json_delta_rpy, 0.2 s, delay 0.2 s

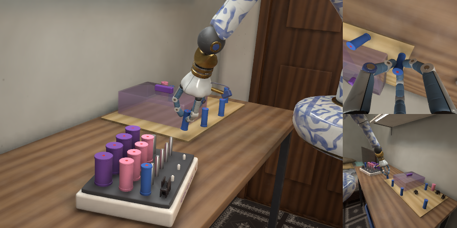R 517 167 81, 30 -18 -94, 29 95 -9, 17, tips 0 -18 146, 13 8 146, -15 9 146. Base. Camera 36 1164 445, 45 -84 -31, -87 -49 6

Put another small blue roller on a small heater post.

{"arm": {"position": {"x": -13.0, "y": 42.3, "z": 19.6}, "rotation": {"roll": 0.0, "pitch": 0.8, "yaw": 4.5}, "grip": 0.02, "thumb": {"thumb_x": 0.0, "thumb_y": 2.1, "thumb_z": -1.1}, "index": {"index_x": -2.2, "index_y": -1.7, "index_z": -0.9}, "middle": {"middle_x": 2.6, "middle_y": -2.0, "middle_z": -1.7}}}
